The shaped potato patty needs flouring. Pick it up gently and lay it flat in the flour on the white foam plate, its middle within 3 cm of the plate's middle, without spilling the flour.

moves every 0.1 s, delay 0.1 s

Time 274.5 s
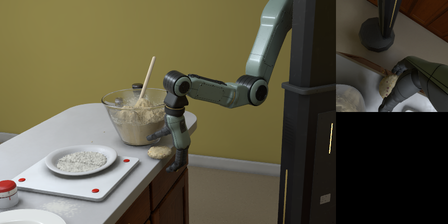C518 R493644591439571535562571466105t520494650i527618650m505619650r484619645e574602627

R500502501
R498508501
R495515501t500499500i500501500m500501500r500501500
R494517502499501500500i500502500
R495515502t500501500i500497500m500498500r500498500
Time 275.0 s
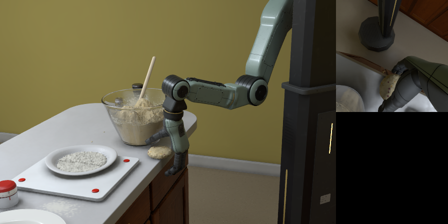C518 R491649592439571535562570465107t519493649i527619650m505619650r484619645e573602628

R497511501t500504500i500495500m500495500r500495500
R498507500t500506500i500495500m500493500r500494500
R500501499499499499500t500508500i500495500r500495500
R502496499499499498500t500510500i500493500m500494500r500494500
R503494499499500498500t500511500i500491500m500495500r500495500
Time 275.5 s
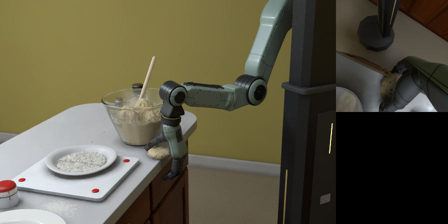C518 R491652592440572534563569464094t520500649i527612650m505612650r484613645e573602628

R503494498498500498500t500510500i500494500m500494500r500494500
R503494498498500497500t500510500i500495500m500492500r500493500
R503494499498500497500t500510500i500494500m500490500r500490500
R502494499498500496500t500509500i500491500m500489500r500489500
R502494498498500496500t500509500i500489500m500489500r500489500
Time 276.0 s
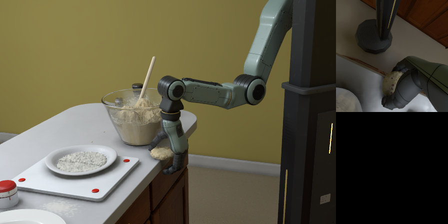C518 R493649591444577531567564462065t520515649i527600650m505599650r484599645e571601628

R503495498t499498500i500499500m499500500r500495500
R504497498t500500499i501500500m500501500r500496500
R504498498501501501500t500499500i500498500m500498500r500499500
R504498498502501503500t500505500i500493500m500492500r500495500
R504499498502500504500t500508500i500490500m500489500r500495500
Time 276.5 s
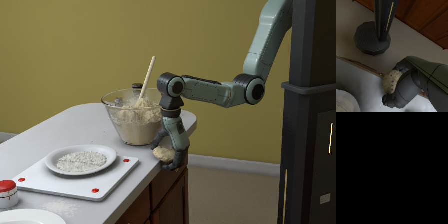C518 R494647590444577532566564462057t520517649i527593650m505593650r484592645e572601627

R504499498502500504500t500511500i500489500m500489500r500494500
R504500498503500505500t500512500i500495500m500495500r500495500
R504500498504500507500t500511500i500494500m500495500r500495500
R505500497505500508500t500505500i500494500m500496500r500495500
R505500497506500509500t500502499i500497500m500499500
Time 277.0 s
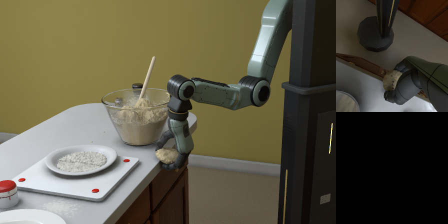C518 R496647589436568537559574466035t520529649i528584650m505582650r484583645e577603627

R505501497506500510500t500503499i500497500m500498500r500494500
R505501498506500511500t500504499r500494500
R503500498506500511500t500503500i500499500m500499500r500498500
R502499499505499509500t500499500i500501500m500503500r500504500
Rt500498500i500503500m500505500r500508500
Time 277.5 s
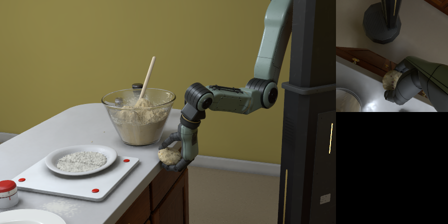C518 R498646588425551543544586475033t520529649i528582650m505580650r484578646e583605627

R500499500501500501500r500507500
Rt500499500
Ri499501499r500501500
Ri499500499
hold
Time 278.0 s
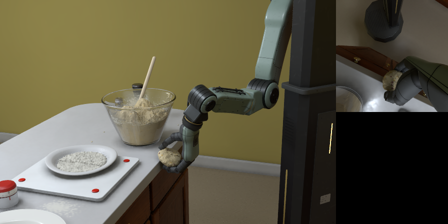C518 R498646588424548543542588476040t519527649i527586650m505585650r484586646e584605627

hold
R500499499501500503500i500499500
R501499499502500506500
R503499499504500507500
R503498499506500509500
R503498498506500511500
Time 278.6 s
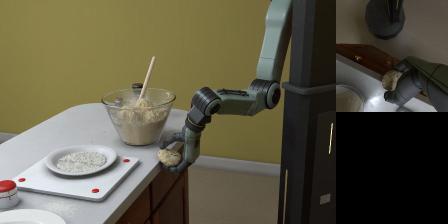C518 R498645588420539545534592480040t519527649i527586650m505585650r484586646e587606627

R504498498506500511500i501499500
R504497498507500511500
R504496498507500512500i501498500
R503496498506499511500
R503495499506500510500i500499500
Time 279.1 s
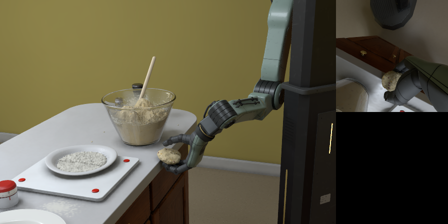C518 R500642587414515549513599492040t519527649i528585650m505585650r484586646e591607627

R503494499505500508500
R502494499503500506500i499499500
R501495499502500504500
R501497500
hold
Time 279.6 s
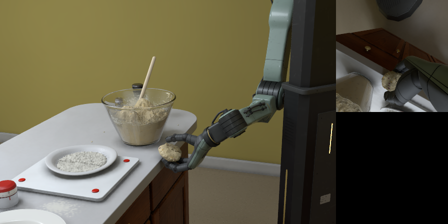C518 R501639586413501549501600499039t519527649i527585650m505585650r484586646e593607627

R500499500i500500501
hold
hold
Ri500499500
Ri500499499
R500497501500499500500
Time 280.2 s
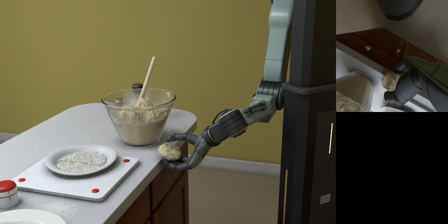C518 R501639586413501549501600499040t519527649i527585651m505585650r484586646e593607627

R499492501499498498500i500500499
R496485500499497496500
R491479499499495496500
R484476498499493497500
R475476496499492498500
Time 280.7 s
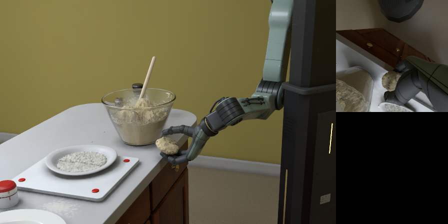C518 R498632586410507543506600498040t519527649i527585650m505585650r484586646e592607628

R468478494499491499500
R464482493500491500500
R463485492500490500500
R462488492500490500500i500499500
R461489493500490501500
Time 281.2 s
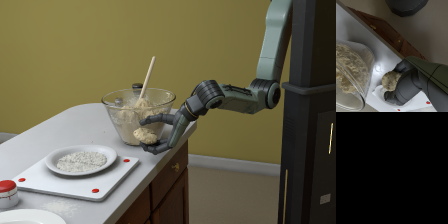C518 R476621581404509525508600498040t519527649i527585650m505585650r484586646e583604624

R461489494500490500500
R462489495500490500500
R461490494500489500500
R460493494500489500500
R460494494500490500500
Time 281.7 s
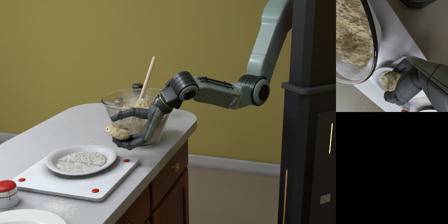C518 R454616576401508506508600500040t519527649i527585650m505585650r484586646e572599622

R461499494500490500500
R463505493500490500500
R468509494500491500500
R475511496500493499500
R482512497500494499500
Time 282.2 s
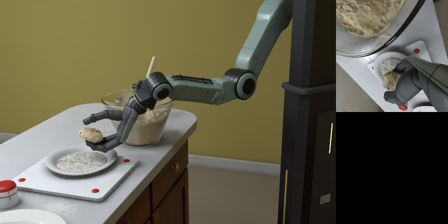C518 R436617572401508492508600502040t520527649i527585650m505585650r484586646e562594620

R488510497499495500500
R493507498
R498503500500499500500
R500500500
hold
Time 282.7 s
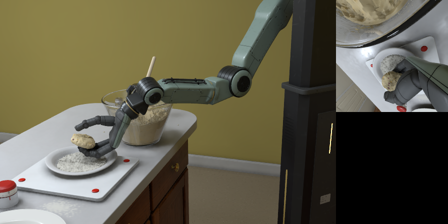C518 R431621571401508486508600502040t520527649i527585650m505585650r484586646e558592620

hold
R497504500501500492500
R494508499502499485500t500499500i501500500m500501500r500501500
R491508499502499483500i501501500
R491508499502500482500
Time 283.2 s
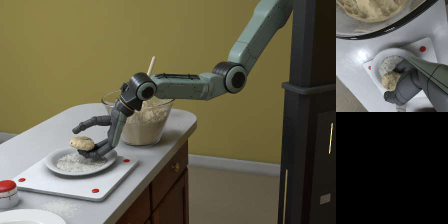C518 R429625571404525486525597504041t519526649i528586650m505586650r484587646e550585617

R491504499502500482500t500496500i500504500m500504500r500504500
R493502499502500483500t500499500i499501500m500501500r500501500
R494500499502500486500t500496500i499504500m500505500r500503500
R493499499502500489500t500499500i499501500m500501499r500499500
R494498499501500492500t500496500i500504500m500505499r500503500
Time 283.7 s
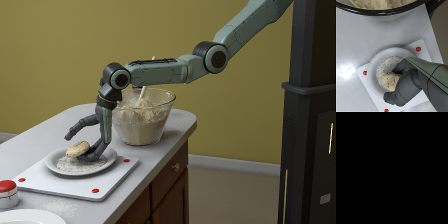C518 R425627570414550487549587508048t519523649i527590650m505591650r484590646e536568612

R495497500500500495500t500499500i500501500m500501499r500501500
R497497500t500496500i500504500m500504500r500504500
R498496500t500499500i500500499m500500501r500501500
R498496499t500495500i500503500m500503501r500505500
R497495499t500499500i501500500m500499500r500501500
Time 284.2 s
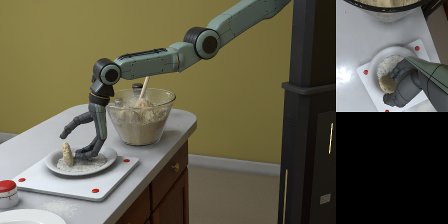C518 R423626570417555487554584508055t519520649i527593650m505594650r484593646e529556610

R498494500t500496500i500504501m500503500r500504500
R500494501t500499500i500501500m500500499r500501500
R503495501500500498500t500496500i500503500m500503500r500504500
R505494500501500497500t501494500i500506500m500506500r500506500
R507495501501500495500t501490500i500509500m500509500r500509500
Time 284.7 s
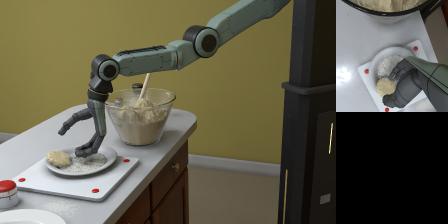C518 R423623570419557488556582509064t519515649i527598650m505598650r484598646e528554610

R510498501501500494500t500489500i500511500m500511500r500511500
R514499502501500493500t500488500i500511500m500511500r500511500
R517500503501500492500t500489500i500511500m500511500r500511500
R511500502t500489500i500511500m500511500r500511500
R504500501500500498500t500489499i500511499m500511500r500511500
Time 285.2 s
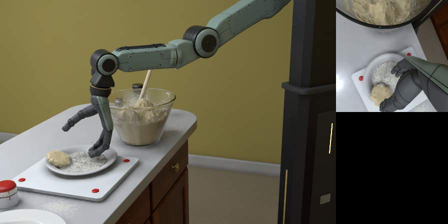C518 R430623571426566489565575510095t519499649i528613650m505613650r484614646e528554610

Rt500491499i500505500m500510500r500510499
Rt500494499i500504500
Ri500503500
Rr500501500
R500497500499502500500t500499500i500502500m500501500r500501500
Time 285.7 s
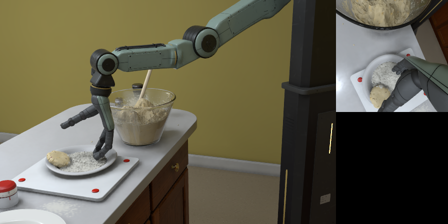C518 R430623571427567489566574510115t519488648i528624649m505624650r484625645e528554610

R500492499497506500500
R499489497492513499500
R497491496486524498500
R494492496481532497500
R492494495479535497500
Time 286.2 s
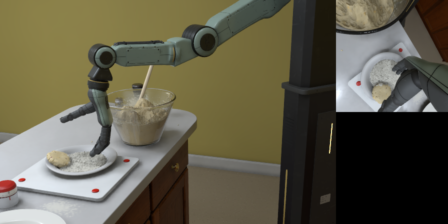C518 R429619570426567499566572479115t519487647i528625649m505625650r484626645e527554611

R491496495479535497500
R490498495478535497500
R490499495478536497500
R490501495478536497500
R490503496478535498500
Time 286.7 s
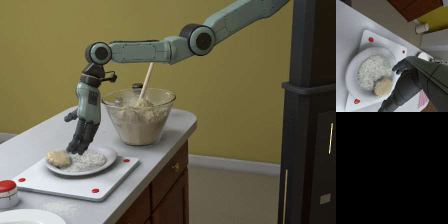C518 R424617568438576518532546417115t519487647i528625649m505625650r484626645e525553615

R491504497479534498500
R492504498480533498500
R492505498480532498500
R493506499481530498500
R494505499483528498500
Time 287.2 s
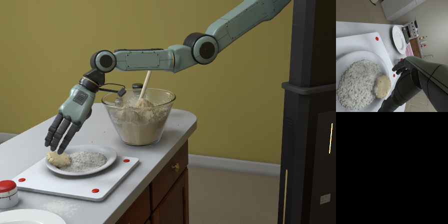C518 R420620566458588520467506406115t519487647i528625649m505625650r484626645e529563619

R495506499484527498500
R496506499484526499500
R497506500485525499500
R496505501486524498500
R496505501486524498500
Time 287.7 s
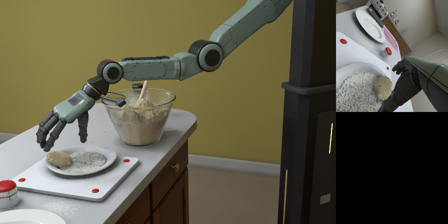C518 R418624566470595511426484435115t519487647i528625649m505625650r484626645e533568619

R497506500486523498500
R497506500487523499500
R497505500488522499500
R497507500489519499500
R497507500492514499500
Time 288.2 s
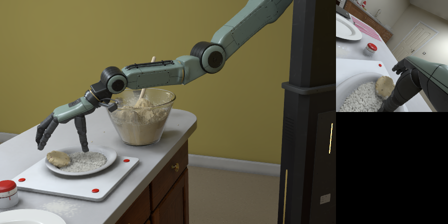C518 R416627565475597498406476476115t519487647i528625649m505625650r484626645e534568616

R499504500496507499500
hold
hold
R501500500500500500500
R500500500
R500503501500500498500
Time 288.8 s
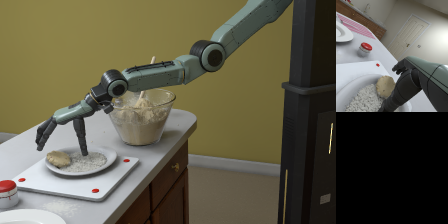C518 R416628565476597496404476483115t519487647i528625649m505625650r484626645e534568615

R500506501500500496500
R500508501501500494500
R500508501501500493500
R501506501501500494500
R503504501501500495500
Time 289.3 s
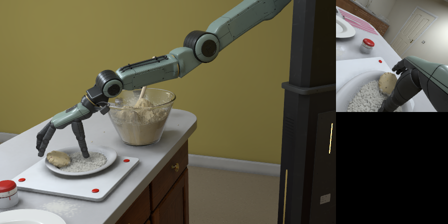C518 R416632566485599497403485483115t519487647i528625649m505625650r484626645e529559614

R504501501
R506499501500500498500
R507499501
R507499501
R509500501
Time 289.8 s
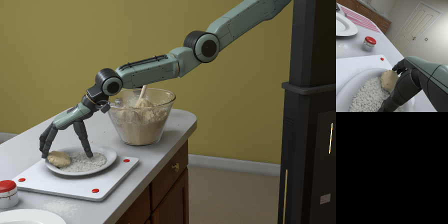C518 R419633566490599498402489483115t519487647i528625649m505625650r484626645e529559614

R509499502
R509500502501500498500i499500500
R510501502501500497500
R509502501501500496500i499499500
R509504501501500495500
